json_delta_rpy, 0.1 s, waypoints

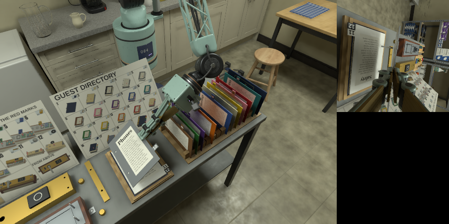R 891 -424 1013, 0 -85 -53, 0 -53 85, 2. Base. Camera 1310 -580 1618, -56 36 -74, 57 82 -4

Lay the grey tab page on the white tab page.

{"arm": {"position": {"x": 0.0, "y": 0.0, "z": -10.0}, "rotation": {"roll": 0.3, "pitch": 0.0, "yaw": 0.0}, "grip": 0.00}}
